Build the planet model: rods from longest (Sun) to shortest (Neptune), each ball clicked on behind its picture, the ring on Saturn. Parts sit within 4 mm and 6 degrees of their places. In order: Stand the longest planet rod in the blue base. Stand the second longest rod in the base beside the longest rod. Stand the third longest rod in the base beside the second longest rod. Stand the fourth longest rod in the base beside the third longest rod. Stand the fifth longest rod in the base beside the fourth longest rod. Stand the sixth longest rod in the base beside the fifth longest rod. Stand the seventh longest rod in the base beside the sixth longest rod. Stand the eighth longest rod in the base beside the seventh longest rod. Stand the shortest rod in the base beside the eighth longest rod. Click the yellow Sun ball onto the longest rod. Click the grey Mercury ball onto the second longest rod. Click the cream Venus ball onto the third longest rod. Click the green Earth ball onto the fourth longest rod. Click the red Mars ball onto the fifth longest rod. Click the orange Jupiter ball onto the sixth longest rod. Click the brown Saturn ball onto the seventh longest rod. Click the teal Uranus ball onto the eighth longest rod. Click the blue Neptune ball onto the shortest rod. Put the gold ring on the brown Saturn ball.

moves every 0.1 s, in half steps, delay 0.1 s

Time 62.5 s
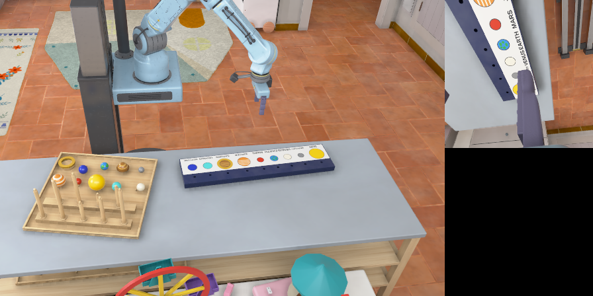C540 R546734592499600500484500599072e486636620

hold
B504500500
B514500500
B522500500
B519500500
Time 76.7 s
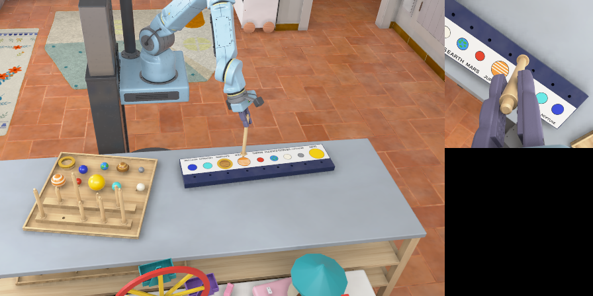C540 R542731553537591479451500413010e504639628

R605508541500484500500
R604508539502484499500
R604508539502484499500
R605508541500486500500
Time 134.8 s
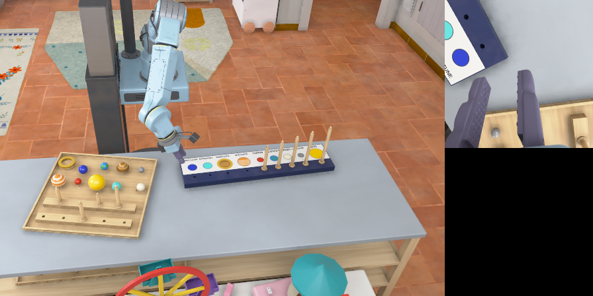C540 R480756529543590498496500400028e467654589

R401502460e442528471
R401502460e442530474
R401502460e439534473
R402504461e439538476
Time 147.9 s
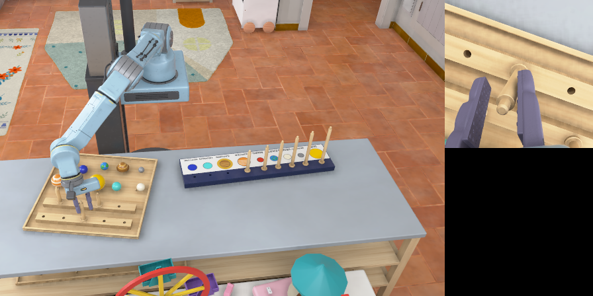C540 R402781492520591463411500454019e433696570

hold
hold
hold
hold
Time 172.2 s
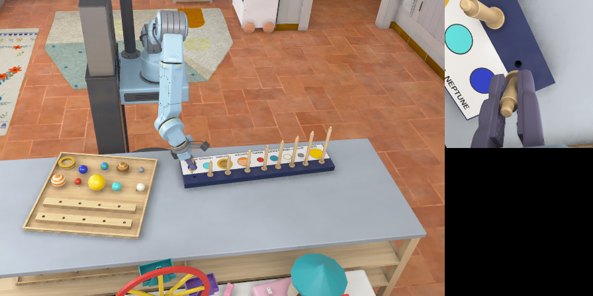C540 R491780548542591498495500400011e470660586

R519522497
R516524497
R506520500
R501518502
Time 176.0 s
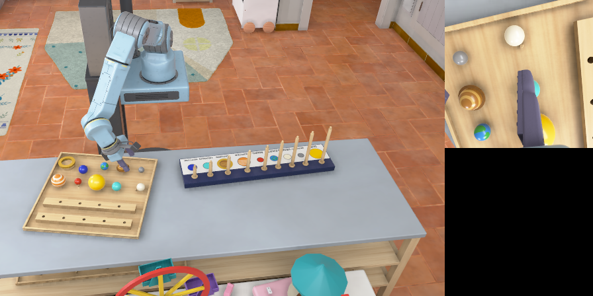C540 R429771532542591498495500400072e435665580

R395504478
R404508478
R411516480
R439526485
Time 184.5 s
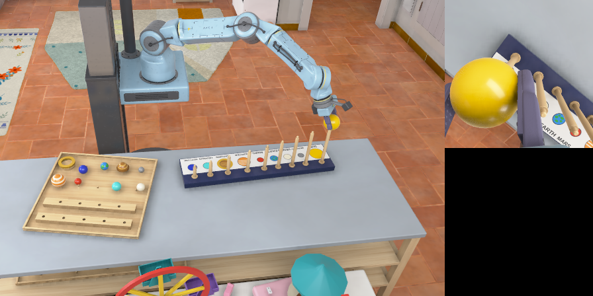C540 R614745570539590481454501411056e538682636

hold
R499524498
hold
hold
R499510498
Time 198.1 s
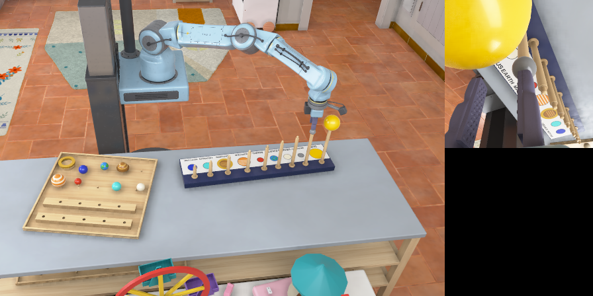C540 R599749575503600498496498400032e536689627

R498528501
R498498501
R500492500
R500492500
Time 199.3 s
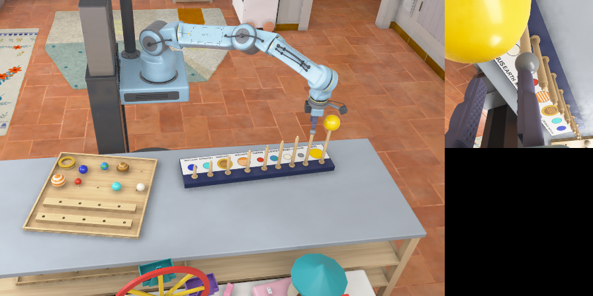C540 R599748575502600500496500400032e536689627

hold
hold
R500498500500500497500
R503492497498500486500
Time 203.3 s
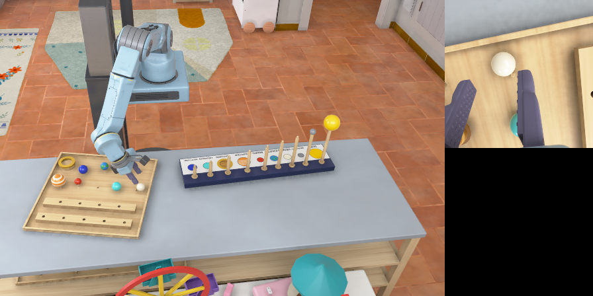C540 R442783530542590498496500400043e441672576

hold
hold
R510524502
R520548504
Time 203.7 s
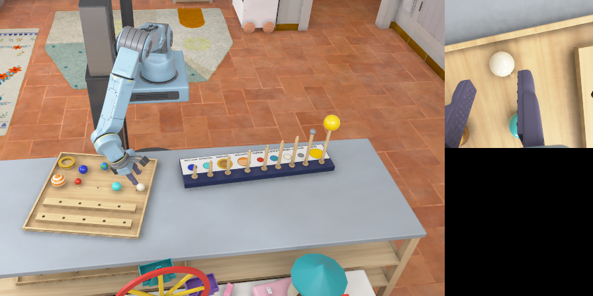C540 R443785530542590498495500400043e441674576

R517554504
R507542502
R502530506
R502516509
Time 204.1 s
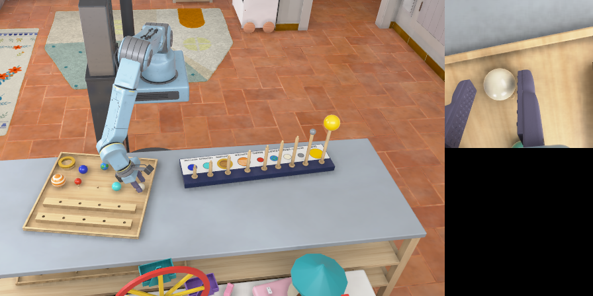C540 R445794530542591498496500400043e442679573

hold
hold
R500500500
R500500500501500502460
R500500500501500502460
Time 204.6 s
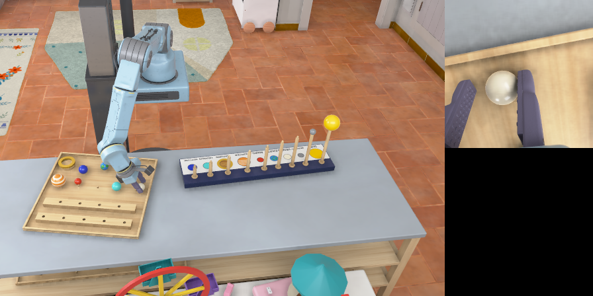C540 R445795531542591498496500400042e442680573

R500500500500500500460
hold
hold
hold
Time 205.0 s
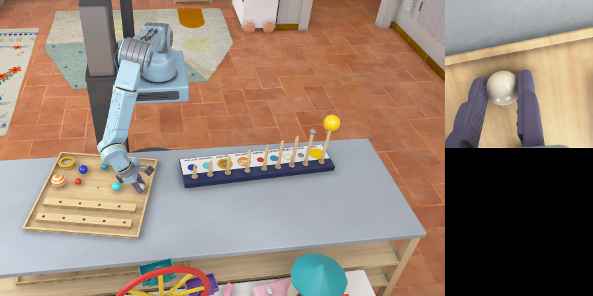C540 R445795531542591498496500400028e442680573

hold
hold
R500482500
R504462502
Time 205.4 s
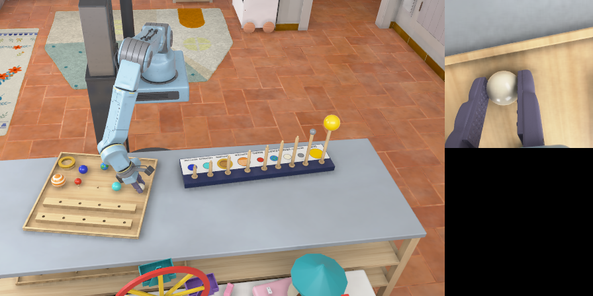C540 R445795531542591498496500400028e442680573

R521444506
R540434510
R564438515
R584448520
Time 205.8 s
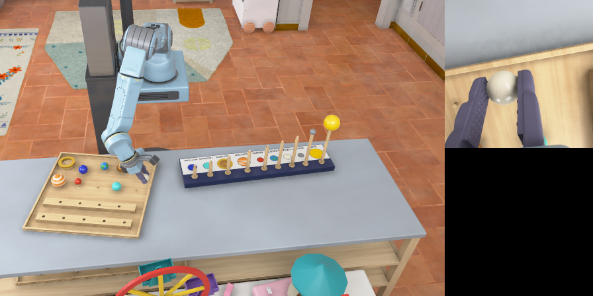C540 R453781534542591498495500400028e449668578

R595460523
R599464525
R598470526e551466527
R599472525
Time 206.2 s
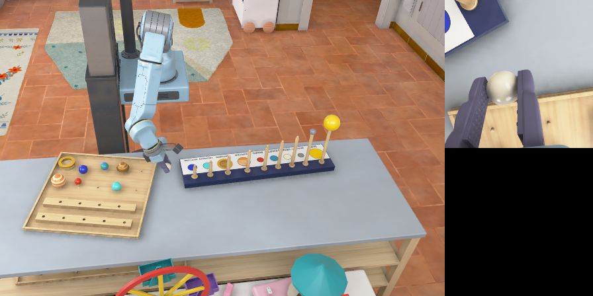C540 R472773538542591498495500400028e459661583

R599474525
R601474523
R599472525
R599472525
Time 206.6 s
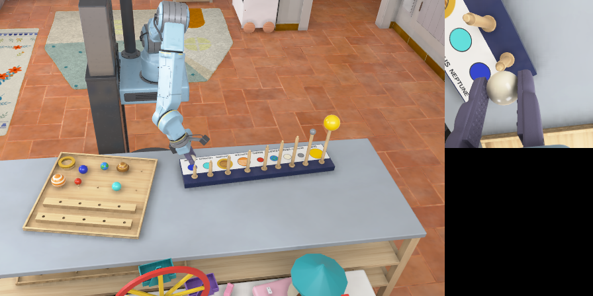C540 R493768544542591498496500400028e471654590

R599474525500500497500
R599472525
R598472526
R599472525
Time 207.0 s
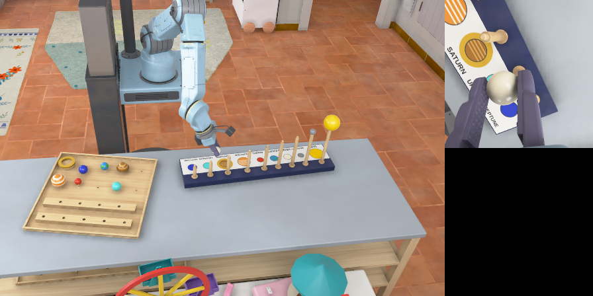C540 R518761551542591498495500400028e487650600

R598474523
R599474525
R603472526
R599472525
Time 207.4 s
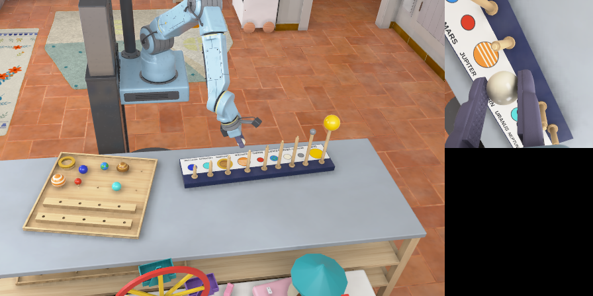C540 R537756555542591498495500400028e496649607

R600472526
R598474526
R599474525
R599474525
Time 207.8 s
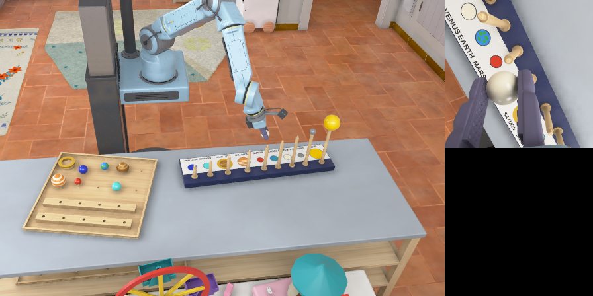C540 R561749562542591498495500400028e510652619

R596480525
R589488523
R567506516
R545518509e520526498
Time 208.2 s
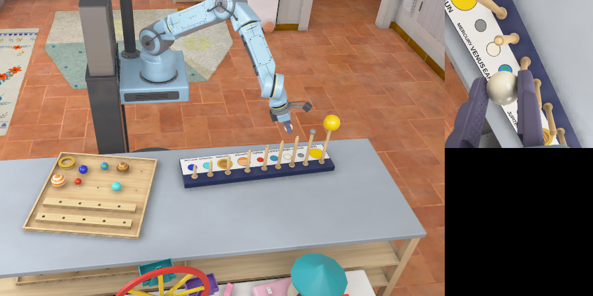C540 R580747567542591498495500400028e519658625

R521514503
R507506502
hold
hold
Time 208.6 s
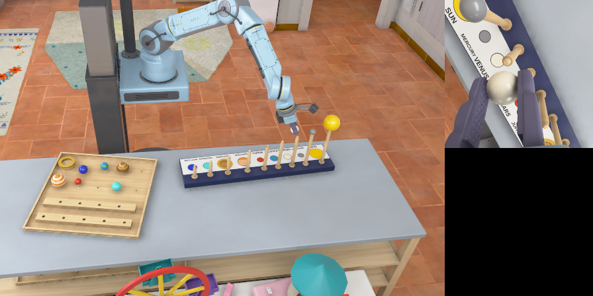C540 R583749567542591498495500400028e521659624

R516510500
R530518498
R523520499
R506516500
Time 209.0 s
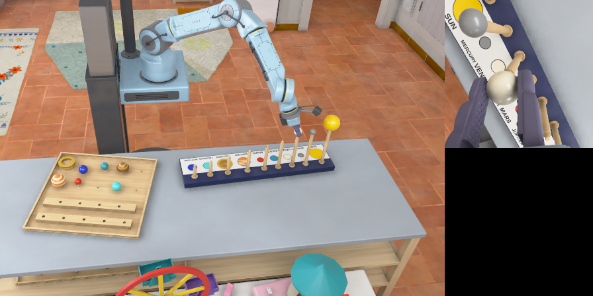C540 R587752567542591498495500400028e523664624

R500516500
R500522500
R500514500
hold
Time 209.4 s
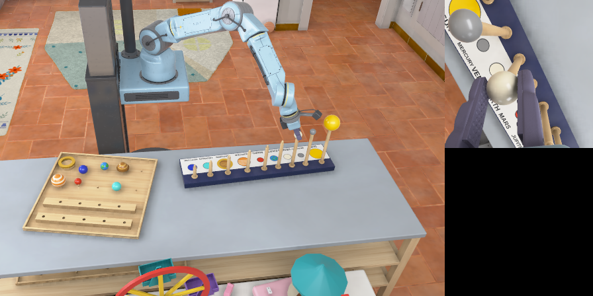C540 R587756567542591498495500400028e524665623

hold
R500500500500500500511
hold
hold
hold
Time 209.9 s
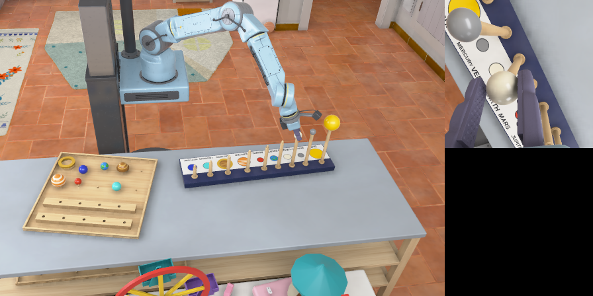C540 R587756567542591498495500400039e524665623

R500498500500500503500
R496488498502500514500
R492476497501500528500
R493470504502500536500
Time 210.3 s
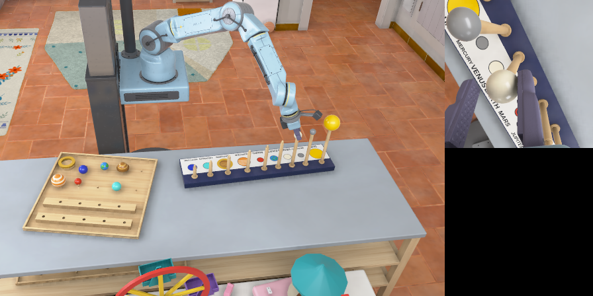C540 R586755567538592499495500400039e525666624

R499472514502500538500
R501484523502500538500
R502498530502500536500
R500512521500500521500
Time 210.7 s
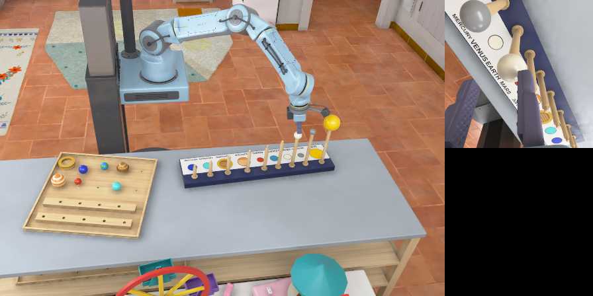C540 R586749570508600500496500400039e532674630

R499522508
R497530500
R500538500501500502500
R500542500
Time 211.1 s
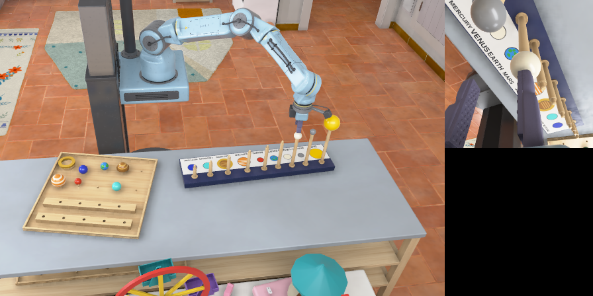C540 R585751572502600499496499400039e533676631

R500540500
R498518501
R498496501
R500490500
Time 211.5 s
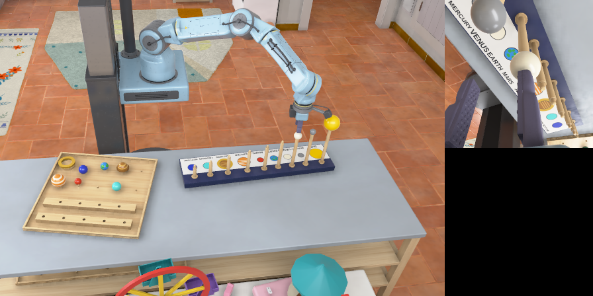C540 R585751572501600499496499400039e534676631

hold
hold
hold
hold
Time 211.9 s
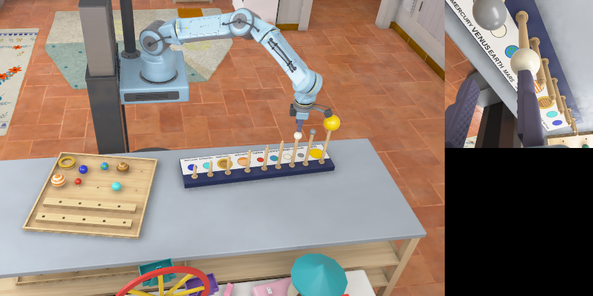C540 R586749572501600500496500400039e533676631

hold
hold
R503492500500500484500
R502484499499500469505
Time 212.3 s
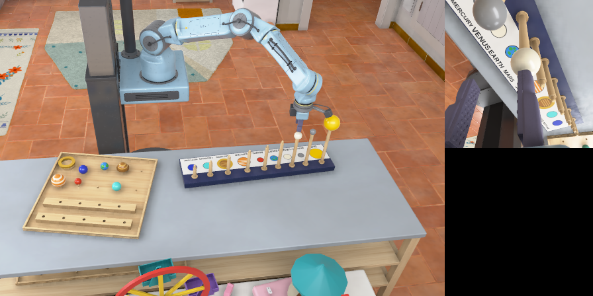C540 R586750572503600500496500400039e533676631

R482474497498500464500
R459474493498500464500
R431484491498500464500
R411502490498500467500
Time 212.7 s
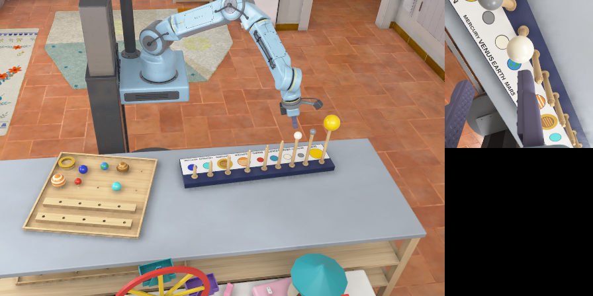C540 R580744571530596499496500400044e525660631

R399514491499500477500
R391518492
R391520492
R393522490
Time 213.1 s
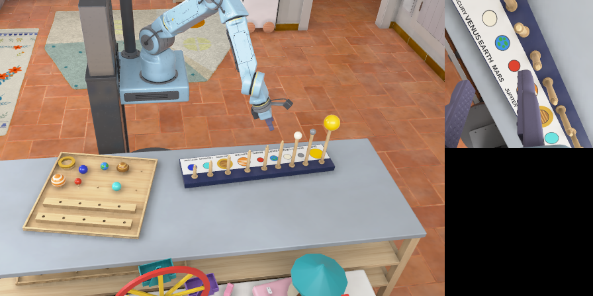C540 R555748569542591498496500400044e506645622

R390522490
R391522492
R393520490
R390522490
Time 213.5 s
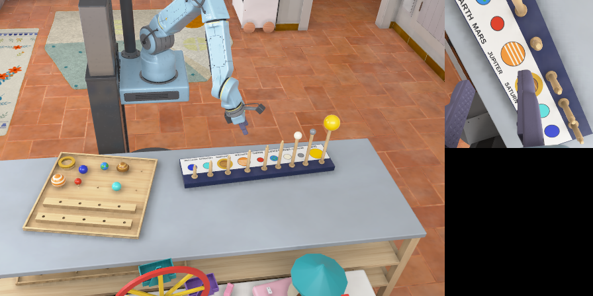C540 R531752566542591498496500400044e493641614

R393522490e436494463
R393520490
R390520490
R394520492
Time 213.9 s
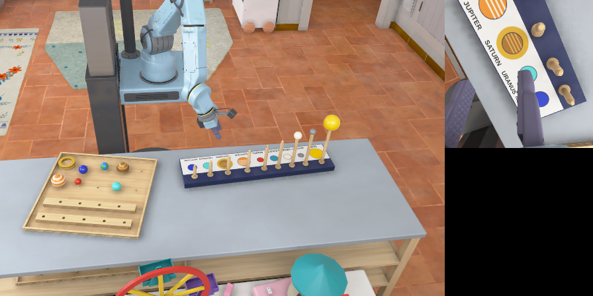C540 R511756564543590498496500400044e483640608

R393522490
R393522490
R394522492
R391522492
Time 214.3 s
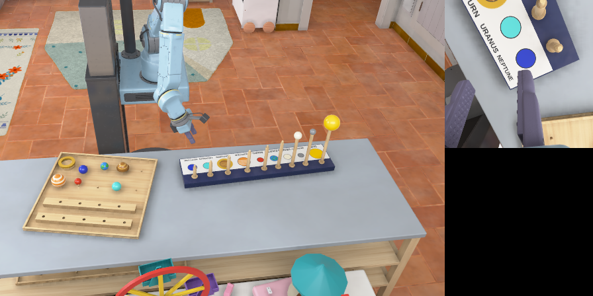C540 R484761562543590498496500400044e467642599

R391520492e432514472
R390520490e431516473
R393520490e435520475
R391522492501500502500e435522477
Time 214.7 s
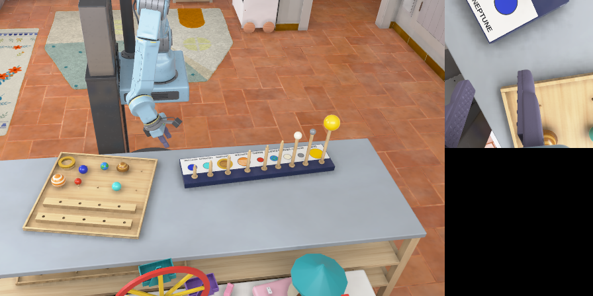C540 R461766560543590498496500400044e452646593

R394520492
R393522493
R390522490
R391520492
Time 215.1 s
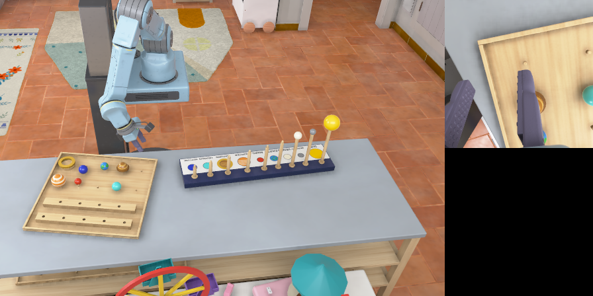C540 R440770558543590498496500400044e441650590

R396520490
R394522492
R400526492
R406528493
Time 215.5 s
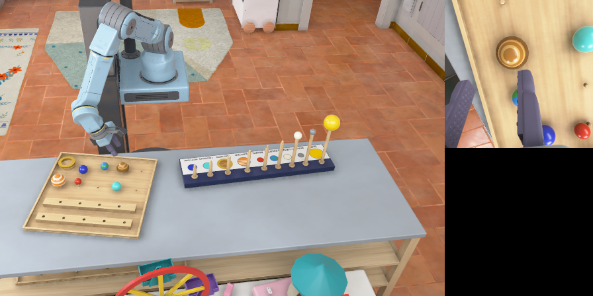C540 R414775556543590498496500400044e424660586

R432534493
R462538496
R485528498
hold
